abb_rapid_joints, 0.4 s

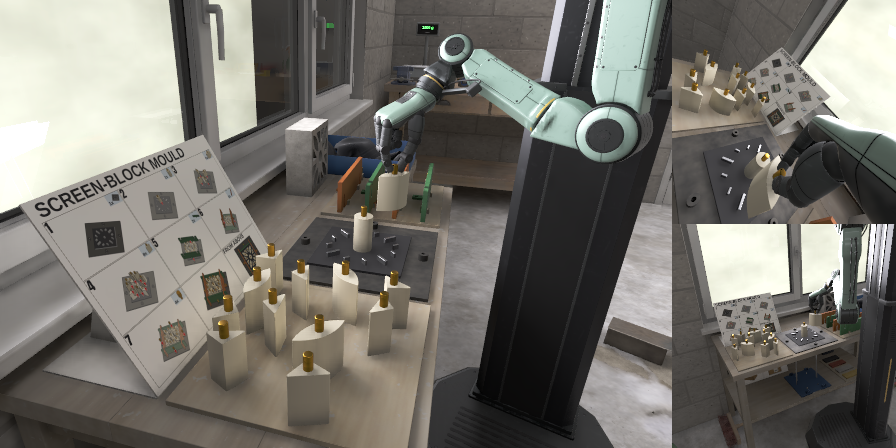R joints 103 -12 127 35 -93 -54, 135 -342 200, 4 -3 -100, 77 -64 5, 0, tips 19 43 148, 22 69 150, 8 54 76, -14 51 68. Torso joints 765. Base. Camera 1012 54 466, -78 -48 -40, -53 84 2
MoveAbsJ [102.8,-12.1,127.0,35.2,-93.3,-54.4], vmax, fine, tool0;
g_MoveTo 0.0;
Set_thumb [19.3,43.0,148.0];
Set_index [21.6,69.0,149.5];
Set_middle [8.5,53.7,76.4];
Set_ring [-13.5,51.3,67.8];
Set_torso [764.8];
Set_base [0.0,0.0,0.0];

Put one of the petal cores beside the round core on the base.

MoveAbsJ [102.5,-14.2,121.4,34.2,-86.2,-56.9], vmax, fine, tool0;
g_MoveTo 0.1;
Set_thumb [21.4,59.3,142.5];
Set_index [24.5,54.0,144.0];
Set_middle [8.5,53.7,76.3];
Set_ring [-13.5,50.5,68.3];
Set_base [0.1,0.0,0.0];
